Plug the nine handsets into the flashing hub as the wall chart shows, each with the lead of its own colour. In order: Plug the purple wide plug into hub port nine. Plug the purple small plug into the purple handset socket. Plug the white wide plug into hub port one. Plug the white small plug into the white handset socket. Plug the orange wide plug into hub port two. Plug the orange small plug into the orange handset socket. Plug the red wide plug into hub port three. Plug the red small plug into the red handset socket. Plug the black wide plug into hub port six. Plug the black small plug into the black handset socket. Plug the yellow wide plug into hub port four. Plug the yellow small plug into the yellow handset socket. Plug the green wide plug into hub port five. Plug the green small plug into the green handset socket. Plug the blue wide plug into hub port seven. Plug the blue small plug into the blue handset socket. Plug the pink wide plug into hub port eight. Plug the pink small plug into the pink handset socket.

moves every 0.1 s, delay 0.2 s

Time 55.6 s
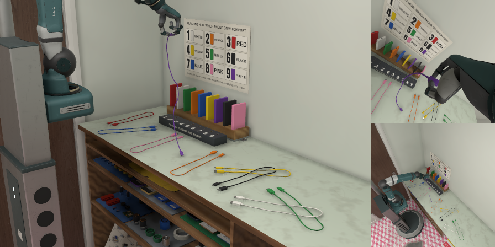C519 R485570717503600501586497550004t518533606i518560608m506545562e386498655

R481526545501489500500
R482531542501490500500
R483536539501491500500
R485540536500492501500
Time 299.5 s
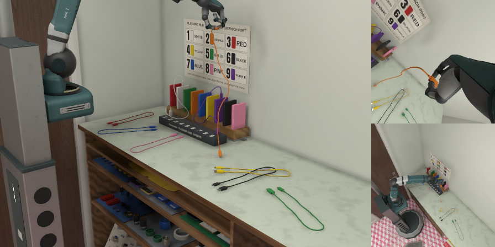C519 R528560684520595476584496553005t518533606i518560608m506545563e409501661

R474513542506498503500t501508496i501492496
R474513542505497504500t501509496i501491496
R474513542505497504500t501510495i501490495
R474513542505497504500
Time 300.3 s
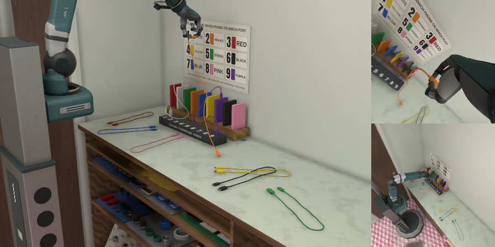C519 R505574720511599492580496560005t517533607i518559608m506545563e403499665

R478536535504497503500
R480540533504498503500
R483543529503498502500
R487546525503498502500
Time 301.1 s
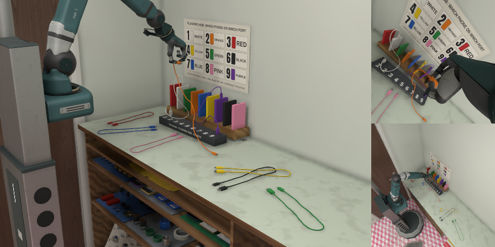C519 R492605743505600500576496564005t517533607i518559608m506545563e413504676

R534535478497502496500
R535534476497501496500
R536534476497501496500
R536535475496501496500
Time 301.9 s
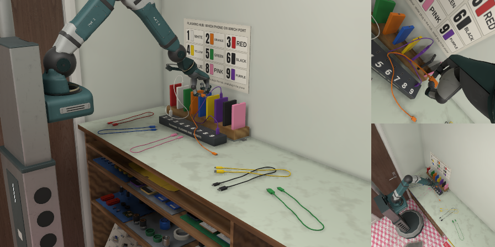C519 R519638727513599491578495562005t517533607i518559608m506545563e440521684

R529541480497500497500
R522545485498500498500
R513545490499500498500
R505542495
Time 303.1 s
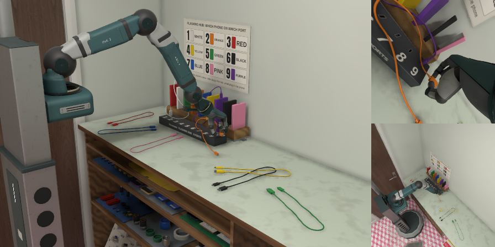C519 R537676715519597484579495561005t518533607i518560608m506545563e461552686

hold
R500506500
R501512500
R501514500t500503498
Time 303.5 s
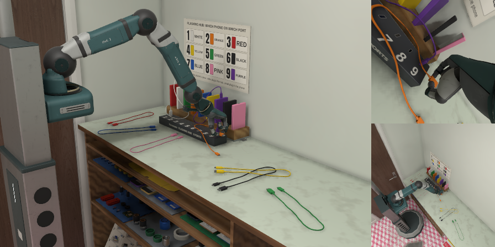C519 R537676715519597484579495561005t518533607i518560608m506545563e461552686

R501512500m500499501
R500510501i500497498
R499510501
R499510500t501504498i501496498
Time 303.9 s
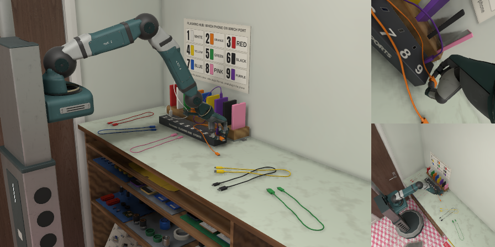C519 R537681716519597484579495561005t518533606i518560608m506545563e463556686

R500508500t501503499i501496499
R500502499t500502499
R500495499m500500501
R501487499
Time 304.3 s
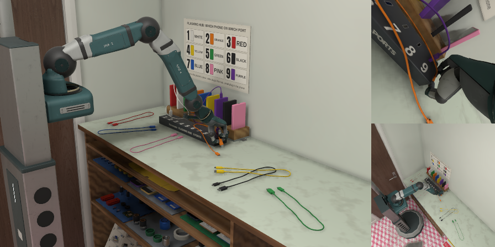C519 R537685716519597484579495561004t518533606i518560608m506544564e464559687

R501482499m500500502
R500480499
R500482500
R500488500
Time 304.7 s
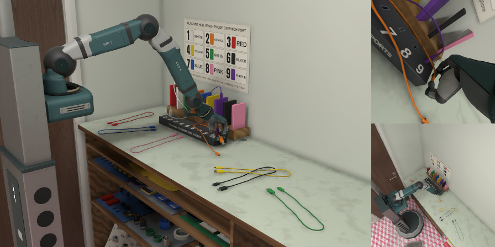C519 R537680715519597484579495561004t518533606i519560608m506544565e463555686

hold
R500500500
hold
R498498500t500503499i500496498
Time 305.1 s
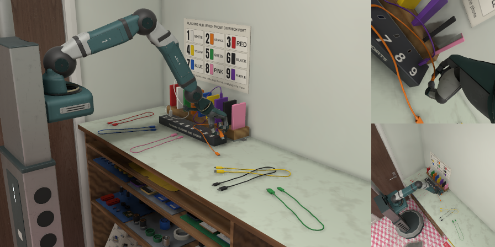C519 R537675715519597484579495561004t518533606i519560608m506544566e461551685

R489489499501501501500m500500499
R478480500502501501500t501504498i501495497m500500498
R468476508504501502500
R463478518505501503500t501506497i501494497m500501498
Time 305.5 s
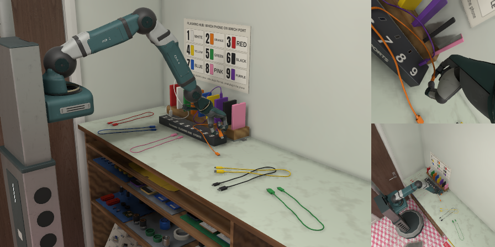C519 R535674715518597485579495561004t518533606i518560608m506544566e460549685

R463486529506500503500t500507497i501493497
R465493537506499503500t500508496i501492496
R466497541506499504500i502491496
R466499543506498504500t501510495i502490495
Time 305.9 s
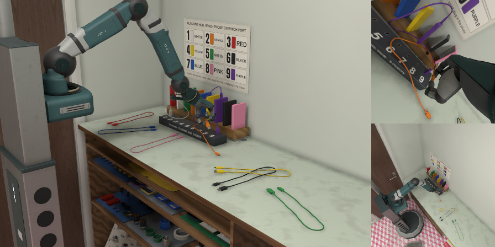C519 R520665722515598491580493560005t518533606i518560608m506545563e453538688

R466499543506498504500
R466498543506498505500
R466498543506498505500
R466499543506498505500
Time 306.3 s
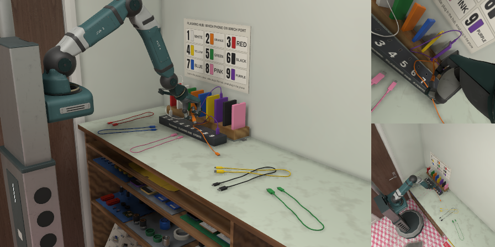C519 R506664740510599501579492561005t518533606i519559608m506545563e446536696

R465499543505498505500
R466498544505497505500
R470498546505498505500
R476499548505499505500
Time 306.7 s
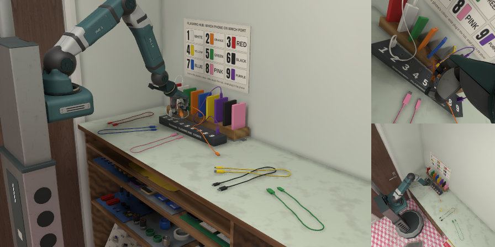C519 R489663760502600509577493563005t518533606i518559608m506545563e438536706

R487500550505500505500
R499502550504501505500
R506509542503502504500
R508518532503502502500
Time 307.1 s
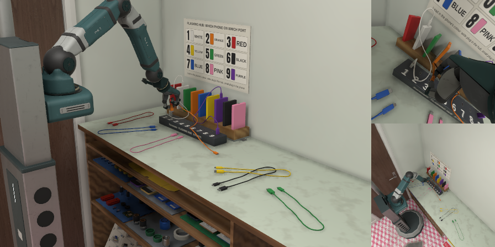C519 R482663778495599515577494564005t518533606i518559608m506545563e434539713

R506523518502501501500
R504523507
R502514501
Rt500508497i501492497m500500499
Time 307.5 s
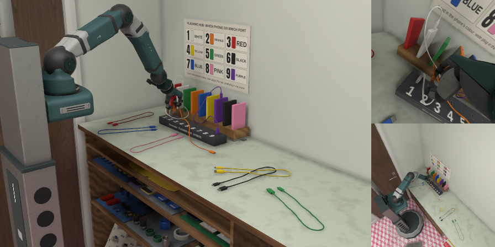C519 R484670792491598519578496562005t518533606i518559608m506545563e435550719

Rt500505498i501495498
hold
hold
Ri501494497
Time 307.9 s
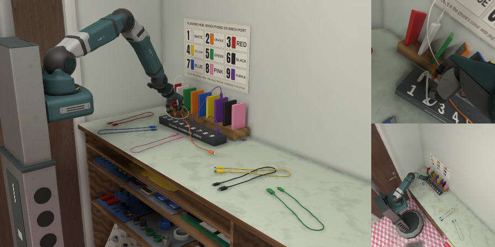C519 R484673793491598519579495562005t518533607i518559608m506545562e436553720

R500500500
hold
R501501499t501506497
R502502498i501493497
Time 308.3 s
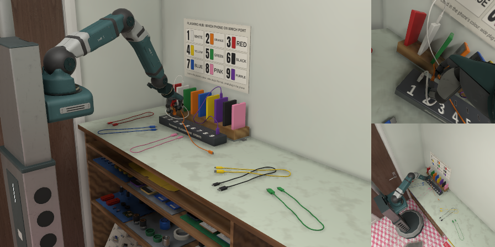C519 R484673793491598519579495562005t518533607i519559608m506545562e436554720

R503503497500500499500
R503504497t500507497
R503504496499500500500
R503502496
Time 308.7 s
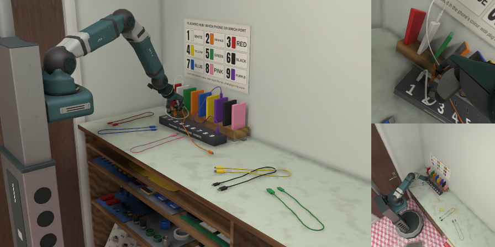C519 R485674792492598519578495562005t518533607i518559608m506545562e437554720

R502502496
Rt500508496i501492496
Rt501510495i502491495
Rt501511495i502489494
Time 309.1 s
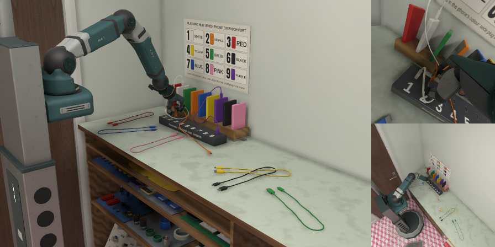C519 R486675791492598518579495562005t518533607i518559608m506545562e437555720

R500501499t501512494
R500501499500500500500t501513494i502487493
R501502499t502517491i503484491
R501504499i503484490
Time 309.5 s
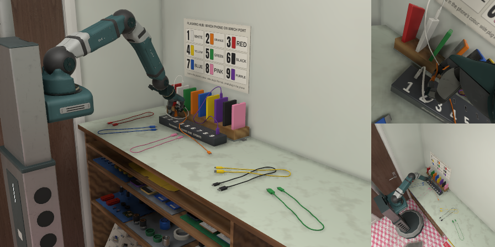C519 R486675791492598518579495562004t518533607i518559608m506545562e437554720

R501505499
R501505499
R502506499
R501508499
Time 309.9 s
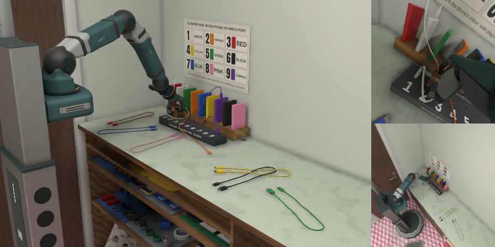C519 R487675790492598518579494562005t519533607i518559608m506545562e438555720

R501509499
R501509499
R501509499499500500500
hold
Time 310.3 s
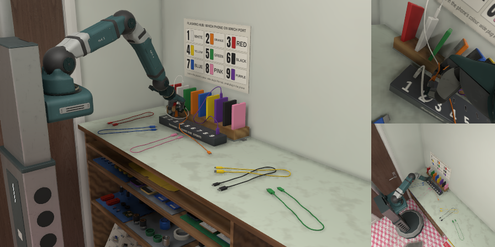C519 R487676790493598518579494561005t519533606i518559608m506545562e438556720

R501508499
R501507499
R501507499
R501507499
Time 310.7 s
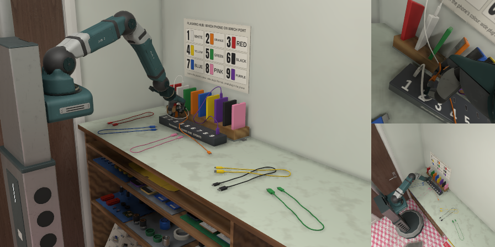C519 R487676790493598518579495562005t519532606i518559608m506545562e438556720

hold
R499508501
R499508501
hold
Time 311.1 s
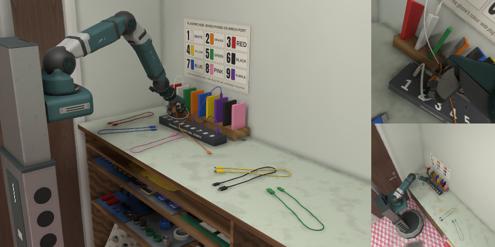C519 R487677790493598518579495562005t519532607i518559608m506545562e438556720

hold
R500502500
R500500500
Rt500513493i502489494m500499503
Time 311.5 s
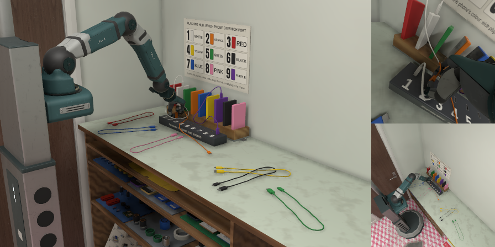C519 R487677790493598518579495562005t519532607i518559608m506545562e438557720

R500500500t499505497i501498498m500499506
Rt499498500i500504500m500499510
Rt498497500i499505500m500501507
R501500500i499505500m500500506
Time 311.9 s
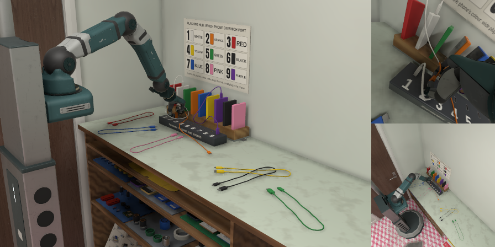C519 R487677790492598518579495562004t519532607i518560607m506544568e438556720

hold
Ri500501500
R500499499
R503494495499500499500i500499500
R507487490t500501499
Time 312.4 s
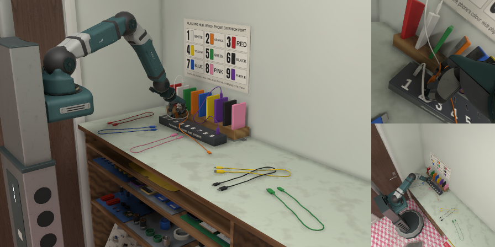C519 R487677790492598518579495562010t517529607i518565608m506544574e438556720

R505476490499500499500
R503466490
R503461487499501500500t501503499i501498499m500500499
R506463480499502500500t501500500i500499500m500500501
